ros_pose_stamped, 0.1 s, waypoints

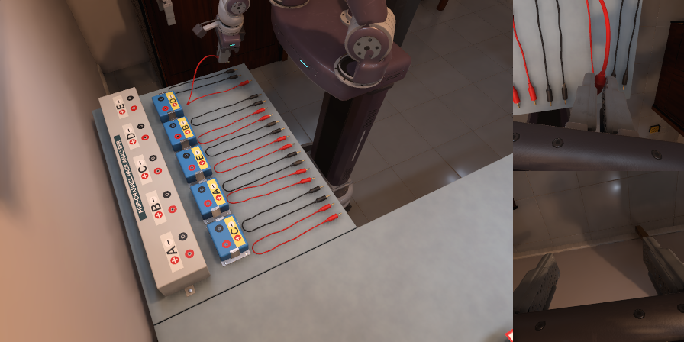R 398 -504 126, 0 0 -100, 0 100 0, 94. L 331 -109 194, 11 -29 -95, -17 -95 27, 11. Base. Camera 613 705 870, -24 -49 -84, -90 44 0
right_pose: {position: {x: 0.3979, y: -0.5036, z: 0.1260}, orientation: {x: 0.000, y: -1.000, z: -0.001, w: 0.001}}
right_gripper: {position: 0.0940}
left_pose: {position: {x: 0.3306, y: -0.1090, z: 0.1941}, orientation: {x: 0.985, y: -0.075, z: 0.065, w: 0.141}}
left_gripper: {position: 0.0111}
base: {forward: 0.0000, left: 0.0000, turn_left: 0.000}

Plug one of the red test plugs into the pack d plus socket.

right_pose: {position: {x: 0.3979, y: -0.5034, z: 0.1262}, orientation: {x: 0.000, y: -1.000, z: 0.000, w: 0.001}}
left_pose: {position: {x: 0.3992, y: -0.1067, z: 0.1926}, orientation: {x: 0.952, y: -0.094, z: 0.263, w: 0.129}}
left_gripper: {position: 0.0002}
base: {forward: 0.0007, left: -0.0007, turn_left: -0.001}
